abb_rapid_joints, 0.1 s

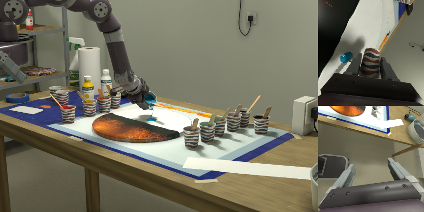R joints -2 11 30 121 88 37 -9, 388 -41 1099, 21 61 -77, 90 19 40, 94. L joints 69 72 28 65 46 -41 -91, 160 732 855, -21 75 -62, -37 53 76, 53. Torso joints 841. Camera 1573 -758 1405, -64 72 -27, 74 67 -1
T_ROB_R: MoveAbsJ [-2.3,11.4,29.7,120.5,88.3,36.7,-8.9], vmax, fine, tool0;
T_ROB_R: g_MoveTo 94.0;
T_ROB_L: MoveAbsJ [68.7,72.4,28.0,65.4,46.2,-40.8,-91.0], vmax, fine, tool0;
T_ROB_L: g_MoveTo 52.6;
Set_torso [840.7];

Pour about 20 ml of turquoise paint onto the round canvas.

T_ROB_L: MoveAbsJ [68.5,72.7,27.9,65.3,46.5,-41.3,-91.5], vmax, fine, tool0;
T_ROB_L: g_MoveTo 50.8;
